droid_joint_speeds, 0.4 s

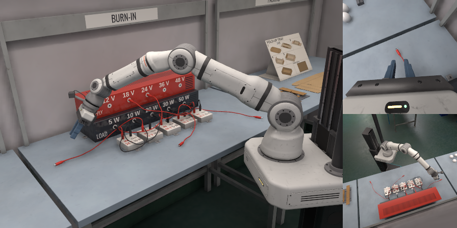R joints 22 59 58 38 39 -61, 847 -229 119, 58 18 -79, 26 -97 -3, 23. Torso joints 484. Base. Camera 547 1020 708, -8 -92 -39, -99 10 -4

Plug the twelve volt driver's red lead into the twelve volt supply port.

[-0.04, 0.28, -0.22, 0.21, -0.02, -0.35, 0.79, 0.000, 0.000, 0.000, 0.000]
